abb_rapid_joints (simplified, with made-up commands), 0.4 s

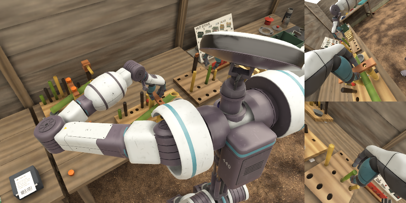R joints 37 69 -33 107 69 -54 2, 635 -411 981, 0 -1 -100, 90 43 0, 35, tips 21 30 153, 30 85 155, 5 86 154. L joints 71 52 -71 126 80 -60 -12, 485 52 1031, -1 0 -100, -17 98 0, 24, tips 22 -35 153, 30 -79 155, 6 -80 154. Torso joints 552. Base. Camera -297 423 1985, 60 -26 -76, -39 -92 1
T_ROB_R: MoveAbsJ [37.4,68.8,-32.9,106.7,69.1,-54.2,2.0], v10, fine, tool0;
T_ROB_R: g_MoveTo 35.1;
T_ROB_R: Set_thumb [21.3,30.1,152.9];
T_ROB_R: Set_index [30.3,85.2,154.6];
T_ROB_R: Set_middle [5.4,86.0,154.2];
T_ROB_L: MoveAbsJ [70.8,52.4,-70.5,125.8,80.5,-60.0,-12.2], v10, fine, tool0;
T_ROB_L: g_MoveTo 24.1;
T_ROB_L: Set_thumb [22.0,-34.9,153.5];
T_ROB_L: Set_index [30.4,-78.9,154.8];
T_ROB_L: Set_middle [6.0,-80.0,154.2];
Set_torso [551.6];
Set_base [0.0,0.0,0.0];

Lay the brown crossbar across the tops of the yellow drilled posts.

T_ROB_R: MoveAbsJ [36.4,68.2,-33.4,106.1,67.8,-52.8,1.9], v50, fine, tool0;
T_ROB_R: g_MoveTo 35.0;
T_ROB_R: Set_thumb [21.5,29.4,152.6];
T_ROB_R: Set_index [30.3,85.3,154.6];
T_ROB_R: Set_middle [5.4,86.7,154.2];
T_ROB_L: MoveAbsJ [70.7,52.5,-70.5,125.8,80.5,-59.8,-12.2], v10, fine, tool0;
T_ROB_L: g_MoveTo 9.2;
T_ROB_L: Set_thumb [26.1,-61.9,145.4];
T_ROB_L: Set_index [29.6,-61.1,148.7];
T_ROB_L: Set_middle [6.6,-72.3,151.4];
Set_base [0.0,-0.1,0.0];
